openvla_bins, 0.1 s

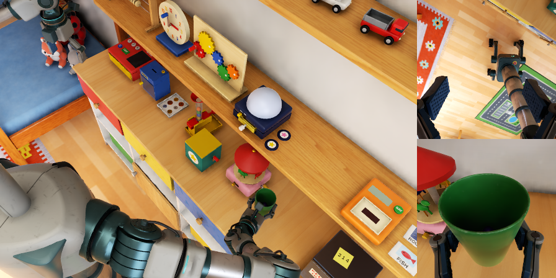R 206 231 1333, 52 -46 72, 83 48 -29, 65. L -439 -260 1143, -2 57 82, 92 33 -20, 96. Base. Camera 1365, 2 -57 -82

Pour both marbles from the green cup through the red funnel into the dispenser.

113 117 125 129 127 126 147 128 128 128 128 128 128 255 128 128 128
